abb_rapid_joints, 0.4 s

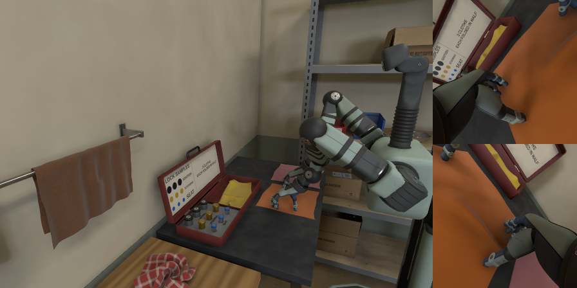R joints 136 18 33 139 42 32 12, 420 -150 12, 1 1 -100, 100 1 1, 73, tips 13 -6 105, 18 86 105, 3 74 105, -11 56 103. L joints 124 3 56 127 64 23 30, 424 42 12, 2 1 -100, -100 -1 -2, 71, tips 13 5 104, 17 -71 105, 3 -86 105, -10 -64 103. Torso joints 598. Base. Camera 268 1049 616, 41 -86 -30, -90 -43 -2
T_ROB_R: MoveAbsJ [135.7,18.0,32.9,138.6,41.7,31.6,11.9], vmax, fine, tool0;
T_ROB_R: g_MoveTo 72.8;
T_ROB_R: Set_thumb [12.7,-5.5,104.5];
T_ROB_R: Set_index [17.5,85.7,105.4];
T_ROB_R: Set_middle [3.3,74.1,104.9];
T_ROB_R: Set_ring [-10.6,56.2,102.6];
T_ROB_L: MoveAbsJ [124.1,2.9,55.5,127.1,63.8,23.2,30.1], vmax, fine, tool0;
T_ROB_L: g_MoveTo 71.0;
T_ROB_L: Set_thumb [12.6,5.0,104.0];
T_ROB_L: Set_index [17.5,-71.0,105.3];
T_ROB_L: Set_middle [3.2,-86.3,105.1];
T_ROB_L: Set_ring [-10.2,-64.4,102.8];
Set_torso [598.0];
Set_base [0.0,0.0,0.0];

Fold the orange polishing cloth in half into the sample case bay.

T_ROB_R: MoveAbsJ [135.2,18.0,32.8,138.3,41.5,31.7,11.7], vmax, fine, tool0;
T_ROB_R: g_MoveTo 70.8;
T_ROB_R: Set_thumb [13.3,-5.7,104.5];
T_ROB_R: Set_index [17.5,87.4,105.3];
T_ROB_R: Set_middle [3.4,67.4,105.0];
T_ROB_R: Set_ring [-10.6,46.6,102.6];
T_ROB_L: MoveAbsJ [123.6,3.1,55.2,126.7,63.4,23.2,29.4], vmax, fine, tool0;
T_ROB_L: g_MoveTo 17.6;
T_ROB_L: Set_thumb [14.1,-32.8,100.7];
T_ROB_L: Set_index [17.5,-50.5,102.8];
T_ROB_L: Set_middle [3.2,-72.6,105.4];
T_ROB_L: Set_ring [-10.2,-69.2,102.4];
Set_base [-0.1,0.2,0.0];
